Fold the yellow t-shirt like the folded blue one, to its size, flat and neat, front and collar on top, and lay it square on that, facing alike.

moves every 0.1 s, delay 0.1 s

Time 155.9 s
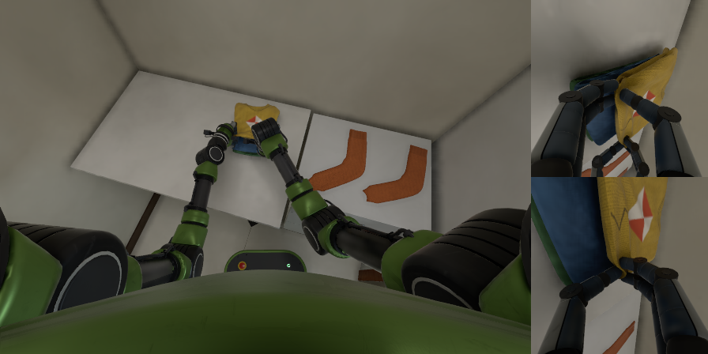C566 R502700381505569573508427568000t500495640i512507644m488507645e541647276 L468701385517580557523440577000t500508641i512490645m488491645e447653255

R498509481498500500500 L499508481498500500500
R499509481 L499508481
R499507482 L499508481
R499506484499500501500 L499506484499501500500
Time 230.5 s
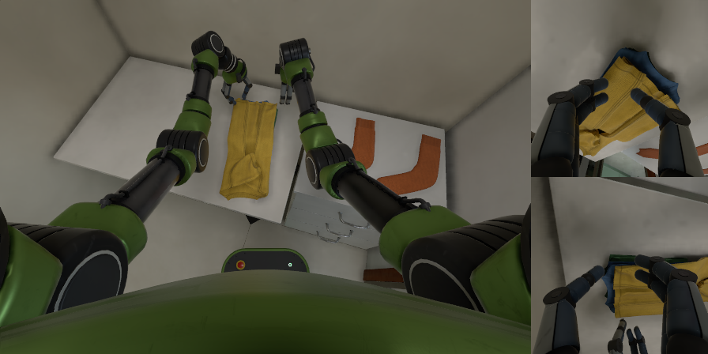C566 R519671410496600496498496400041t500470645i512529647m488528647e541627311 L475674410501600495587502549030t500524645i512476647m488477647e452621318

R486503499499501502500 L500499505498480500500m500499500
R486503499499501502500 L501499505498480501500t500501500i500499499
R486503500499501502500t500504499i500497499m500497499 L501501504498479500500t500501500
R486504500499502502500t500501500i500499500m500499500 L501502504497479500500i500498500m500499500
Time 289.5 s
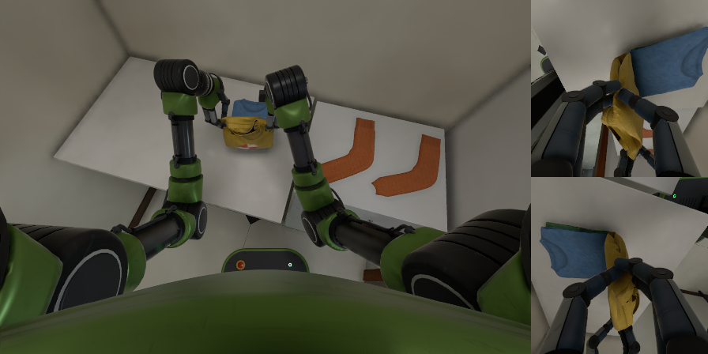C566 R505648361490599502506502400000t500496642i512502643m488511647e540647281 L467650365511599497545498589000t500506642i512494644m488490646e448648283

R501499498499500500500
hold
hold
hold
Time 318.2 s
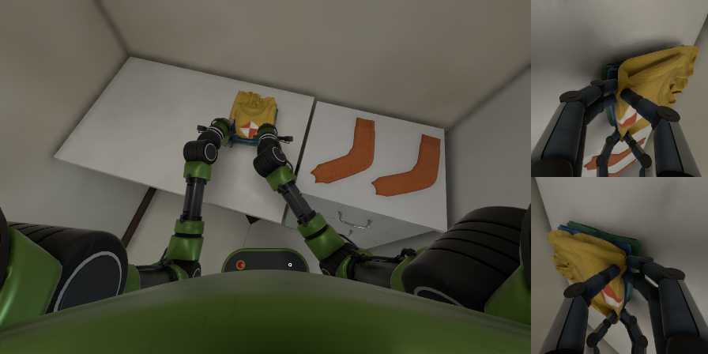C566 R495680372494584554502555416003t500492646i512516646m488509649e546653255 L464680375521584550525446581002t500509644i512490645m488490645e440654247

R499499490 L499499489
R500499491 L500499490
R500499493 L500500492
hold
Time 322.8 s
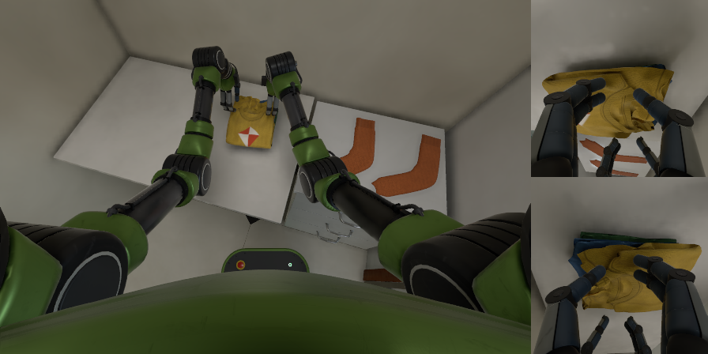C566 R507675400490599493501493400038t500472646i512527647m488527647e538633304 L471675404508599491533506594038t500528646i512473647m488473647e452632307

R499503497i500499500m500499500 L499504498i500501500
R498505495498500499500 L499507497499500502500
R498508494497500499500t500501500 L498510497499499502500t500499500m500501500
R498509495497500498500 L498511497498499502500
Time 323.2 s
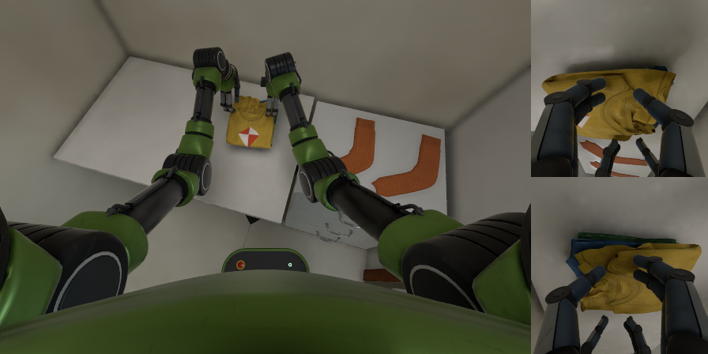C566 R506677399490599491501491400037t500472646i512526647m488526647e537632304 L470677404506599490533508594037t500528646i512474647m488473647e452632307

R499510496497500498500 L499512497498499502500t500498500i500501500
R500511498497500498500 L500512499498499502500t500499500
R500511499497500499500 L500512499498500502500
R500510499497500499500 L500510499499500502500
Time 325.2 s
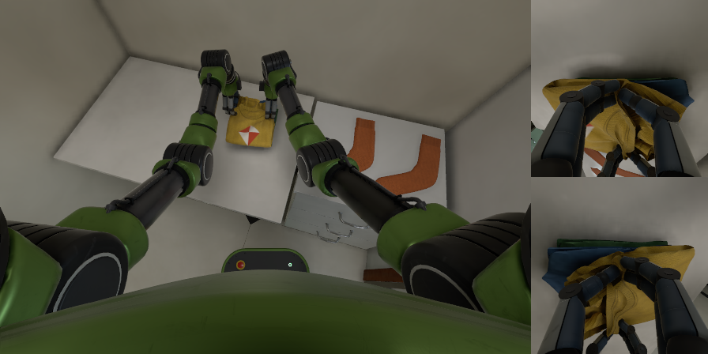C566 R506683397493596473501473404001t500492642i512509645m488511645e535625312 L470683402499597476531523592000t500507642i512492644m488491644e454627312

Ri500493497 Lt500492497
Rt500509497m500490497 L500499499i500507497m500507497
Ri500492497
Rt500509496 Lm500508497
hold
Rt500510496i500491497m500489496
hold
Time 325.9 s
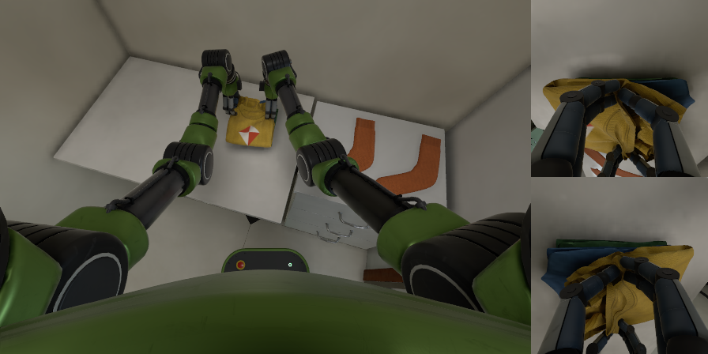C566 R506683397493596473501473404001t500492643i512509645m488511646e535625312 L470683402499597476531523592000t500506642i512492644m488492645e454627313

Lt500492496
R500498499502500500500 L500497499501500499500
R500496499503500501500t500511495i500491496 L500495499503500499500
R500493499506500501500 L500492499504501498500
R501491499507500501500 L500491499506501497500
R501489499508500501500 L500489499506502497500
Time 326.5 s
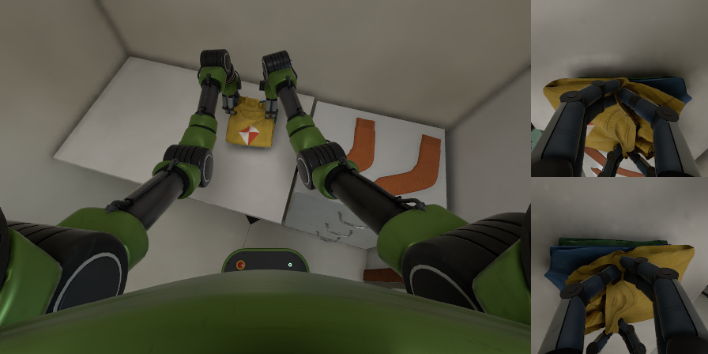C566 R506681397493597478501478403000t500492643i512509645m488511646e536627309 L470682402501598480532519593000t500506642i512492644m488492645e454629311

R501489500508500501500m500489495 L500489499506502497500
R500490499508500501500 L500490499506502497500
R500491499507500501500 L500491500505501497500
hold
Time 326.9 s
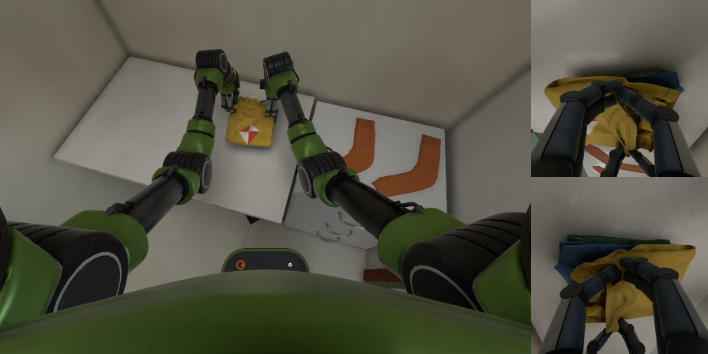C566 R506678397491599486501486401000t500492643i512509645m488510646e537631306 L470679402504599486535512593000t500506642i512492644m488492645e453632308

hold
R501498499
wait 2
R500501499499500500500 L501501498499500501500
R500503498497500499500 L501503498498500501500
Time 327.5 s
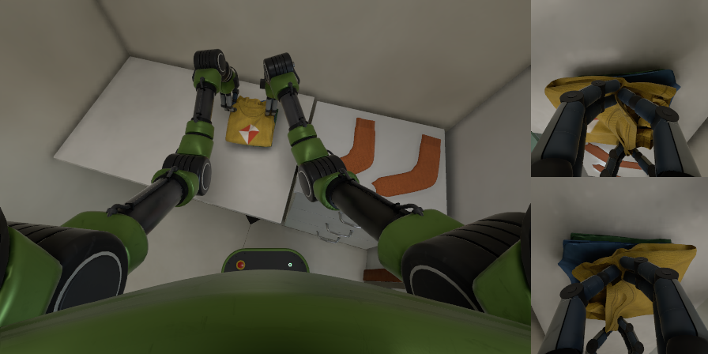C566 R506677398491599488501488401000t500492643i512509645m488510646e537632305 L470678403505599487535510593000t500506642i512492644m488492645e452632307

R500506498496500499500 L501506498497500502500
R500508498495500499500 L500508498496499503500
R500509498494500499500 L500509498496499503500
R500509498494500499500 L500509498496499503500
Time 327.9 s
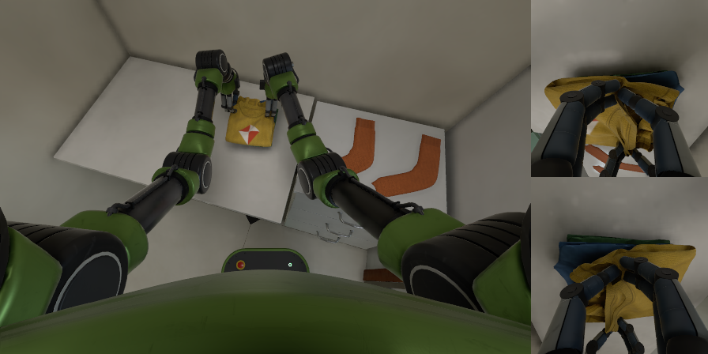C566 R506680397492598483501483401000t500492643i512509645m488510646e536630307 L470680402502599484534514593000t500506642i512492644m488492645e453630309

R501508498494500499500 L501507498496499502500t500492497
R501507498t500510495m500489496 L501506499497500502500
R500504500t500506497i500495497m500493497 L501505500t500496499i500504499m500504499
R500503502502500500500t500497501i500502500m500500499 L502503502501500500500t500505502i500497501m500497501
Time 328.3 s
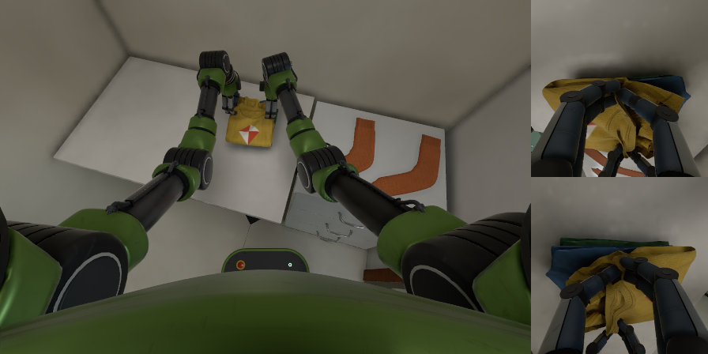C566 R506682397493597478501478402000t500492643i512509645m488510646e536628309 L470683402500598480533519593000t500506642i512492644m488492645e454629311

R500502503504500500500t500489502i500509501m500507500 L502501503503500499500t500512503i500491502m500491502
R500501503505500500500t500490503i500507502m500506501 L502500503504500499500t500511503m500492502
R500500503506500500500t500487502i500512501m500511501 L501499503505500499500t500515502i500488501m500487501
R500499503505500500500t500493501i500509501 L501499503504500499500t500508501i500495501m500491501
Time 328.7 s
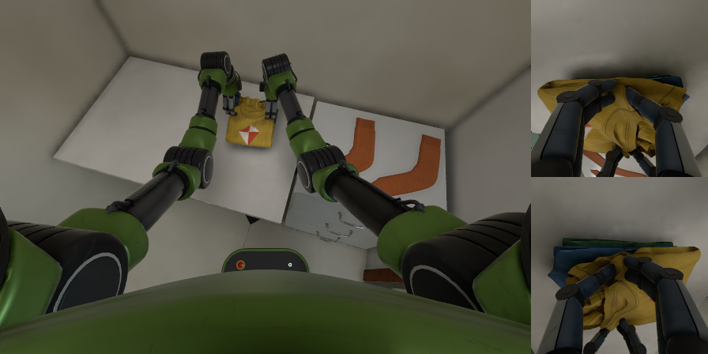C566 R506683398493598481501481402015t500483645i512516646m488516646e536628308 L470683403501598482533516593014t500516645i512485646m488485646e454629310

R501500503505500500500t500490500i500512500m500512500 L501500503504500499500t500512501i500493501m500487500
R501500504504500500500t500492500 L502500503503500499500t500509500i500496500m500490500
R500500504504500500500t500490500i500507500m500510500 L502500503503500499500t500511500i500494500m500489499
R500499503504500500500t500491500i500502500m500508500 L502500503503500499500t500510500i500495500m500491500
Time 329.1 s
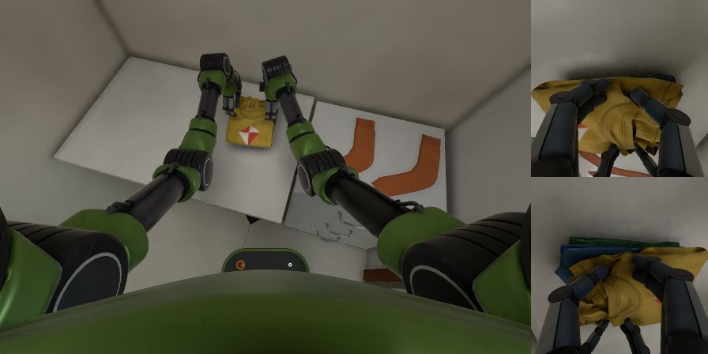C566 R506683400493599486501486401037t500473645i512527647m488527646e536629308 L471683405502599486533512594034t500526645i512478647m488473647e454630310

R500498501507500500500t500493500 L501499502506500497500t500509500i500496500
R500497500511500500500t500498500i500499500 L501497500510500496500t500506500
R500497498513500500500t500509498i500494498m500493499 L500496498513500495500t500496500i500505499m500502500
R501496497513500500500t500517496i500489497m500487498 L500496497513500496500t500486498i500510498m500510499
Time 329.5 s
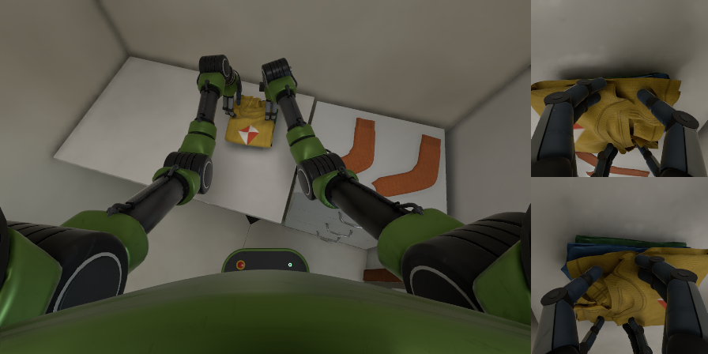C566 R506683401493600494501494400046t500468645i512528647m488533646e537633303 L471683406505600494534504594048t500535645i512473647m488466646e453634305

R501497497510500501500t500518495i500488497m500485497 L499497497509500497500t500480495i500514496m500515497
Rt500512497m500489498 Lt500484496i500512497m500513498
R500499499502500500500t500489503i500508502m500505502 Lt500507502i500491502m500499501
R500499500t500486505i500510503 Lm500494502
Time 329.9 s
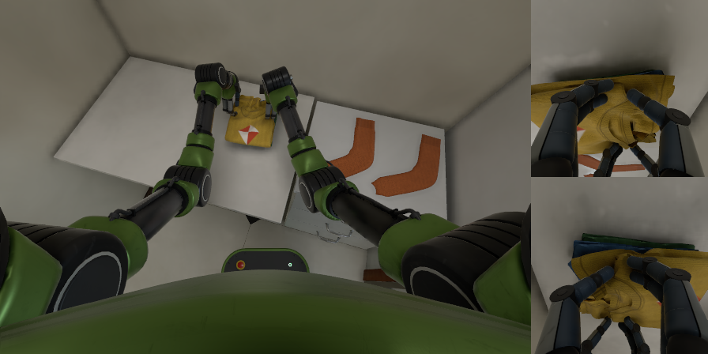C566 R506682401493600505501505400015t500486641i512517644m488519644e538637299 L471682406508600503534494594016t500515641i512486644m488479644e452637302

hold
Rm500504501
Rm500503501 Lm500497501
hold
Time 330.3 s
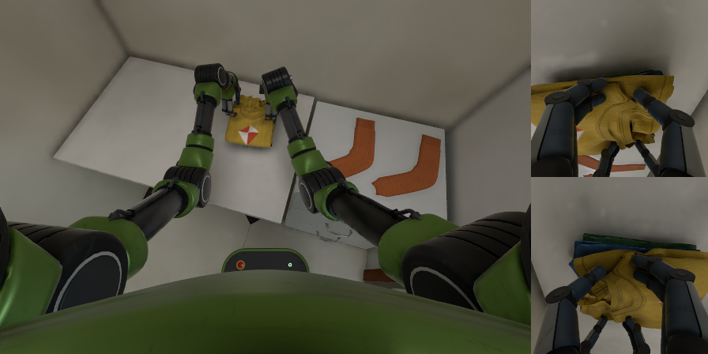C566 R506682400493600505501505400038t500472646i512526646m488527646e538637299 L471682405508600503534494594038t500528645i512474647m488474646e452637301

L501499499
hold
R500500498499500500500t500504499i500498500m500498500 L500499499t500499500i500501500m500501500
R500500497497500500500t500510497i500493498m500493498 L499499497499500501500t500494499i500505499m500505499
R500500496496500500500t500516495i500489497m500488497 L499499496498500501500t500496500i500505500m500505500
R500500495496500500500t500515495i500488497m500488497 L499500495497500501500t500496500i500505500m500505500
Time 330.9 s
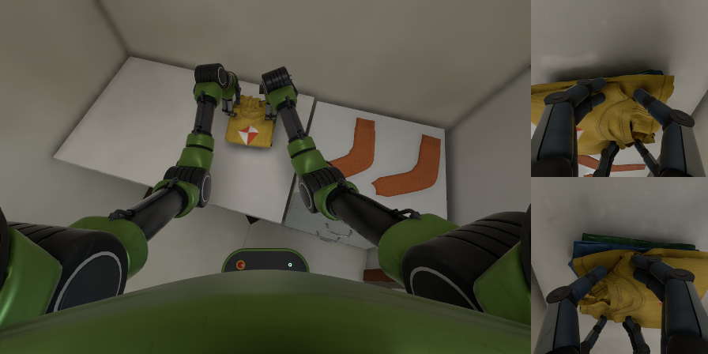C566 R506682400493600503501503400032t500476645i512524646m488525646e538636299 L471682405508600503534494594036t500527645i512474647m488474646e452637301

R501500496495500500500t500511497i500490498m500490498 L499501496494500502500t500501500i500500501m500499500
R501500497494500500500t500507498i500492498m500492498 L500502498490500504500t500495499i500504499m500504499
R501500499493500500500t500505499i500494499m500493499 L501501500488500504500t500498500i500503500m500503500
Rt500503500i500496500m500496500 L501500501490500503500t500497501
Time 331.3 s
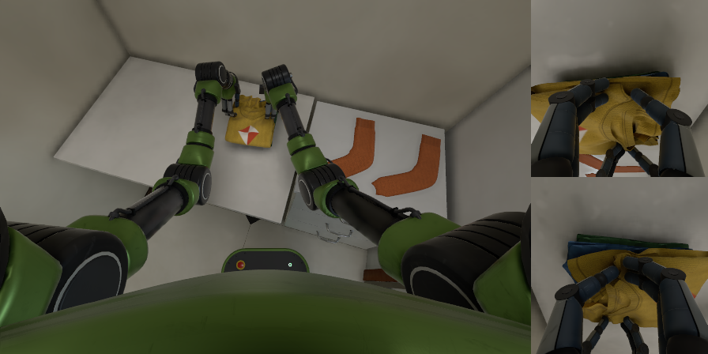C566 R506682399493600498501498400004t500491640i512512643m488513643e537635301 L470683404506600497534501594028t500524645i512478647m488478646e452635304

R500499501496500500500t500504500i500496500m500495499 L501499502494500502500t500497501i500504500m500503501
R500499500497500500500t500503500m500496499 L501498502496500502500i500503500
R500499501t500505499i500496499m500494498 L502498502t500495500i500504500m500505500
R501498501498500500500t500504499m500494499 L502498502497500501500t500495499i500503499m500504499
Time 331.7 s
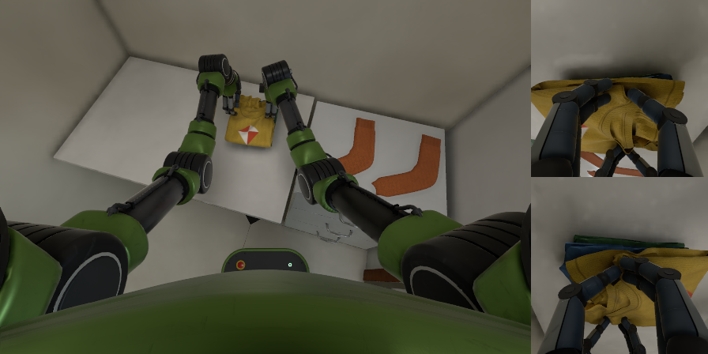C566 R506682399493599492501492400000t500493641i512508643m488510644e537633304 L470683405503599488533510594021t500520645i512483646m488482647e453631309

R501498502497500500500t500505498i500495499m500493498 L502499502497500501500t500490496i500508497m500508497
R501499501497500500500t500506498m500493498 L502499502496500501500t500485493i500513495m500512495
R500499501496500500500i500494499m500493498 L502499503495500502500t500487494m500511496
R500499501496500500500t500507497i500494498 L502498504494500502500t500492497i500507498
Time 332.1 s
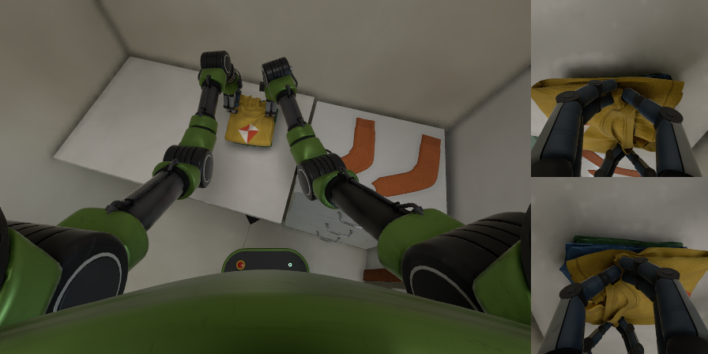C566 R506682400493599489501489401000t500494641i512508644m488509644e536630306 L471683406502599484533515593000t500507641i512492643m488490644e454627313

R500498501496500500500i500493498m500492497 L501499503495500502500i500505499m500506498
Rt500508497 Lt500494498m500506498
R500499500 Lm500507498
Ri500493497m500492497 Lt500493498i500506498
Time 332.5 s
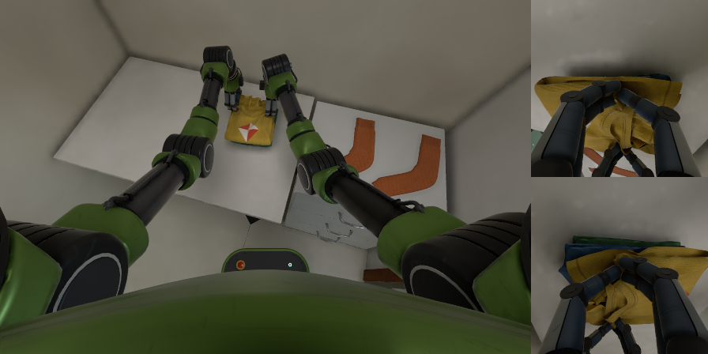C566 R506682400493599485501485401000t500494642i512507645m488508645e536628308 L471683407500598479533520592000t500506641i512493644m488491644e455623316

hold
Rt500509496i500492497 Lt500493497m500508497
Lt500492497i500507498
Rm500491497
Li500508497m500509497
hold
Rm500491496 Lt500491496
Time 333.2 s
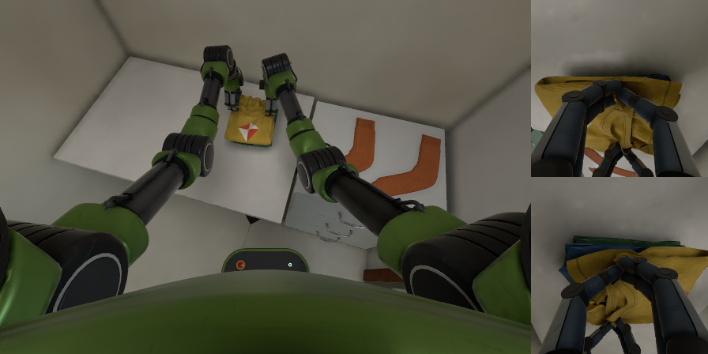C566 R506682400493599485501485401000t500494642i512508645m488508645e536628309 L471683407500598478533521592000t500506643i512493645m488492645e455623316

Li500508497m500510496
R501498499 L500498499
R500496499 L500496499
R500493499 L500493499501500500500i500509496
R500490500501501501500 L500490499502500499500
R501489501 L501489500502500498500
R502489502502501501500 L501488501502500498500
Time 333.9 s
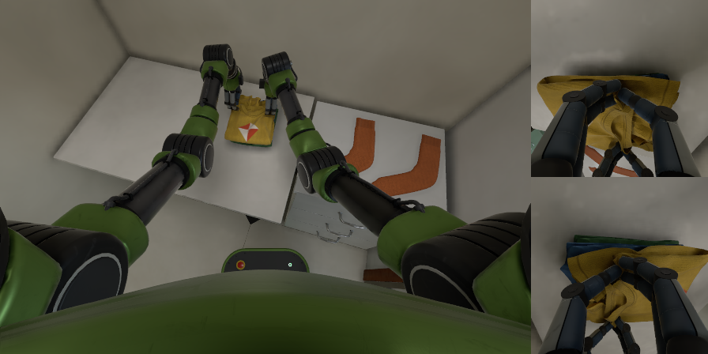C566 R506680401493599485501485401000t500494642i512508645m488508645e536628309 L471681407500598480533519592000t500506643i512494645m488492645e455623316

R502491504502501501500 L500489503502500498500
R503492507502501501500 L500490506502499498500
R503494510502502501500 L500492508502499498500
R504496511 L500495509502500498500
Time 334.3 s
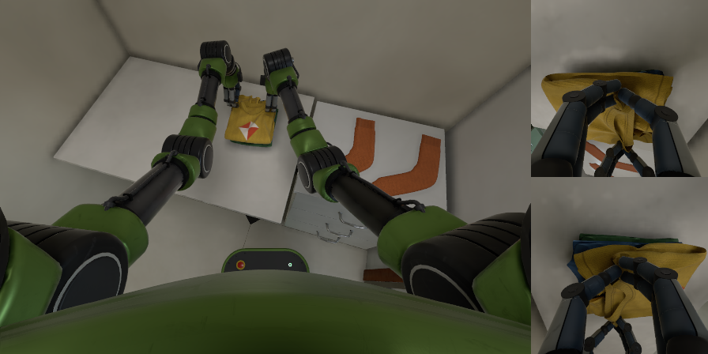C566 R506677403492599487500487401000t500494642i512508645m488508645e536627310 L471678409502598482533517593000t500506643i512494645m488492645e454623316

R504499511501501501500 L500497510503500498500
R503499511502501501500 L500498510
R503500510502501501500 L501499510503500498500
R502500508 L501500507
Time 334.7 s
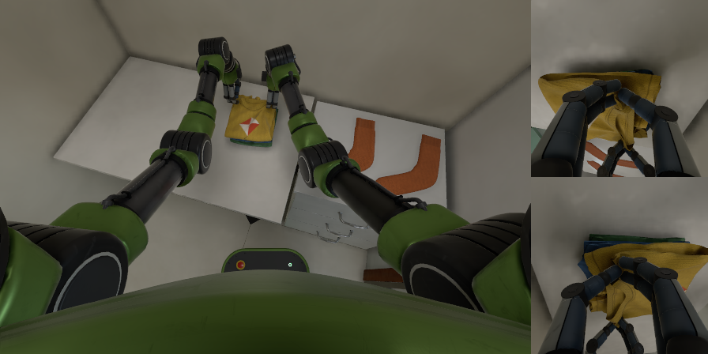C566 R507677406490599489498489401000t500494642i512508645m488508645e537625312 L471677412504599484533514593000t500506643i512494645m488492645e454620318

R502500505501501501500 L500500505
L500499502
hold
hold
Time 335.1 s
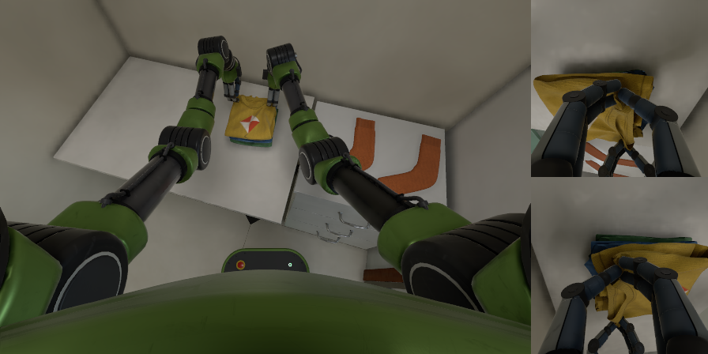C566 R508677408489599490497490401000t500494642i512508645m488508645e537624313 L472677414506599485533512593000t500506643i512494645m488492645e454619319

hold
R500500501 L500500501501499500500
R501501503501500500500 L500500503
R502502506 L500502506502499500500
R502503507502501500500 L501503507502499499500
